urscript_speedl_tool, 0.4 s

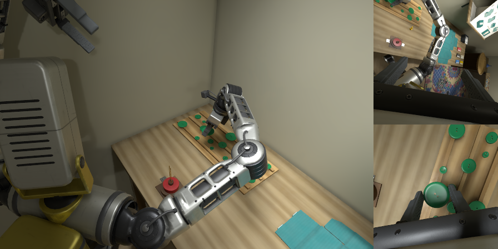R 87 637 729, -34 93 16, 42 0 91, 52. L -203 173 486, 68 70 -19, 42 -59 -69, 110. Base. Camera 754, 0 64 77, 100 0 0

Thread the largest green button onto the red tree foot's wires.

speedl(in_tool([0.050, -0.156, -0.032, 0.54, 0.00, -1.37]), a=5) # right
rq_move(147) # right
speedl(in_tool([0.000, 0.000, 0.000, 0.00, 0.00, 0.00]), a=5) # left
rq_move(0) # left
set_base([0.000, 0.000, 0.000])
